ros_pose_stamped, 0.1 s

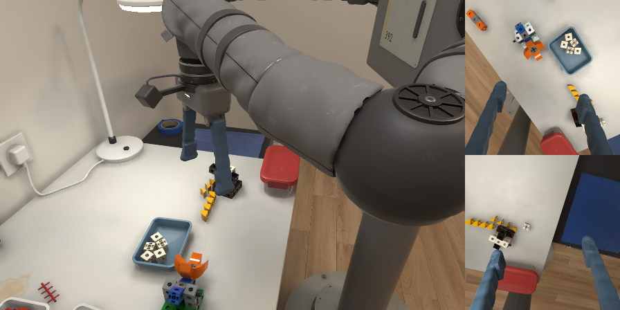R 513 -147 224, 0 0 -100, 16 -99 0, 124. L 494 210 226, 2 6 -100, 55 -83 -3, 114. Camera 437 672 553, 2 -84 -54, -100 0 -2
right_pose: {position: {x: 0.5126, y: -0.1475, z: 0.2240}, orientation: {x: 0.997, y: 0.081, z: 0.000, w: 0.000}}
right_gripper: {position: 0.1240}
left_pose: {position: {x: 0.4944, y: 0.2096, z: 0.2262}, orientation: {x: -0.957, y: -0.288, z: -0.019, w: 0.023}}
left_gripper: {position: 0.1140}

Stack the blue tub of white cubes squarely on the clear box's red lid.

right_pose: {position: {x: 0.5126, y: -0.1475, z: 0.2239}, orientation: {x: 0.997, y: 0.081, z: 0.000, w: 0.000}}
left_pose: {position: {x: 0.5301, y: 0.2009, z: 0.1831}, orientation: {x: -0.922, y: -0.385, z: -0.035, w: 0.030}}
